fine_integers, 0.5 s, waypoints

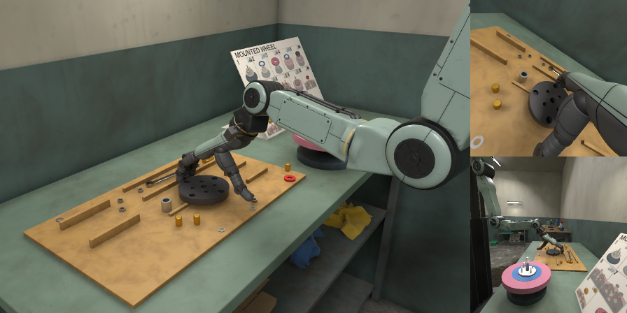R 602 124 25, -11 8 -99, 95 31 -8, 115, tips 19 -44 126, 27 155 126, 5 156 127, -16 157 122. Base. Camera -116 556 493, 75 -52 -41, -57 -83 0
60243,12448,2525,-17652,-24339,-1,11520,1898,-4356,12591,2740,15536,12569,483,15624,12666,-1621,15657,12225,0,0,0

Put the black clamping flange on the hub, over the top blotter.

60950,14608,2802,-18424,-24457,-1225,11520,1946,-4294,12672,2730,15534,12556,508,15572,12609,-1612,15661,12216,-11,0,0
